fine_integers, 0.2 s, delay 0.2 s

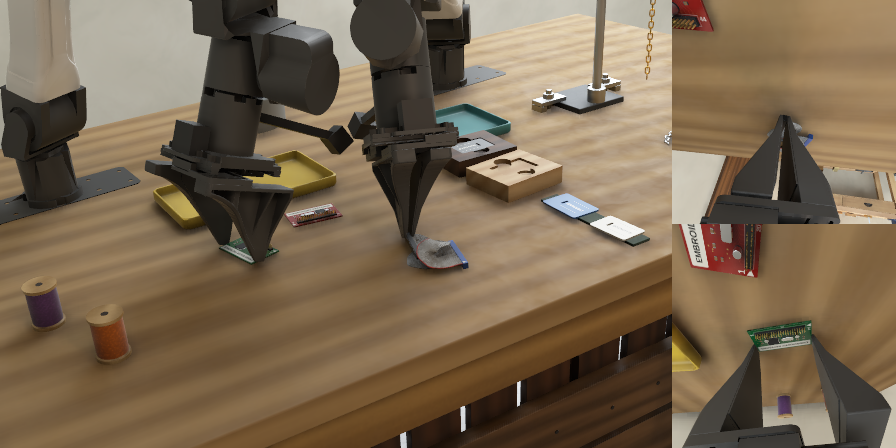R 345 -192 874, 7 -37 -93, 98 18 0, 54. L 427 -50 874, 40 -21 -89, 39 92 -5, 4. Camera 1060 -512 1265, -77 46 -44, 55 83 -8
34513,-19212,87362,18056,21669,-3480,5395,42732,-4971,87382,5185,26398,-1888,435

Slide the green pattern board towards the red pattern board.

35325,-19085,87503,18064,21379,-3142,7283,42732,-4971,87382,5185,26398,-1888,131
